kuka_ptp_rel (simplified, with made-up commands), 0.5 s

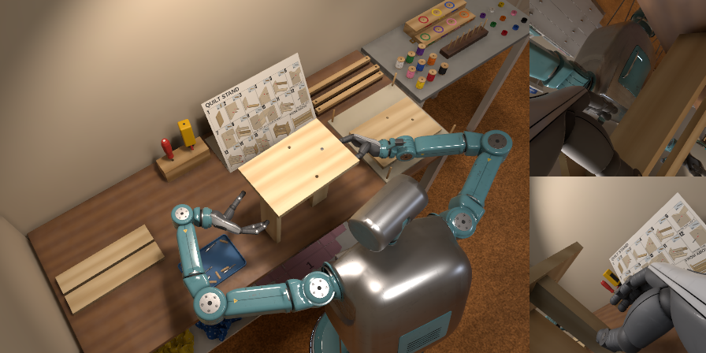R joints 125 62 -111 129 -87 -9 -89, 488 -46 1052, -21 98 -1, 98 21 0, 38, tips 15 20 124, 21 73 126, 4 73 126. L joints 120 80 -97 90 -4 103 -11, 433 298 1049, 23 -97 5, 93 23 28, 96, tips 15 12 123, 21 -106 124, 4 -106 125. Torso joints 145. Base. Camera -209 527 2397, 47 -20 -86, -42 -91 -2

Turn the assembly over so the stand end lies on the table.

R: GRIP(37.8)
L: PTP_REL {A1 -1.55, A2 0.85, A3 -0.73, A4 2.06, A5 5.37, A6 0.27, A7 11.50}
